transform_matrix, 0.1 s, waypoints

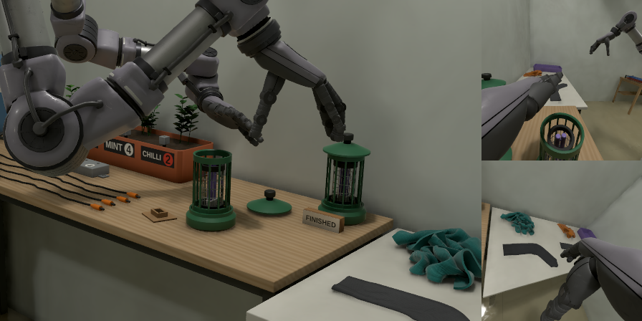R 452 -217 1140, 0 0 -100, 100 0 0, 96, tips 15 -12 123, 26 105 124, 5 106 125, -16 106 122, -40 102 103. L 382 319 995, -29 -67 -68, -79 57 -22, 29, tips 56 -104 75, 30 -143 97, 5 -153 102, -20 -144 98, -43 -118 90. Base. Camera 239 -1232 1362, 13 96 -25, 99 -12 4
right matrix: 0.000 1.000 0.003 0.452 1.000 0.000 0.001 -0.217 0.001 0.003 -1.000 1.140; gripper: 0.096; thumb: 0.015 -0.012 0.123; index: 0.026 0.105 0.124; middle: 0.005 0.106 0.125; ring: -0.016 0.106 0.122; little: -0.040 0.102 0.103
left matrix: -0.541 -0.788 -0.294 0.382 -0.473 0.573 -0.669 0.319 0.696 -0.223 -0.683 0.995; gripper: 0.029; thumb: 0.056 -0.104 0.075; index: 0.030 -0.143 0.097; middle: 0.005 -0.153 0.102; ring: -0.020 -0.144 0.098; little: -0.043 -0.118 0.090
base: 0.000 0.000 0.000

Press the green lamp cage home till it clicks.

left matrix: -0.645 -0.739 -0.195 0.380 -0.504 0.603 -0.618 0.309 0.575 -0.301 -0.761 0.986; thumb: 0.055 -0.104 0.075; ring: -0.020 -0.145 0.098; little: -0.044 -0.121 0.087
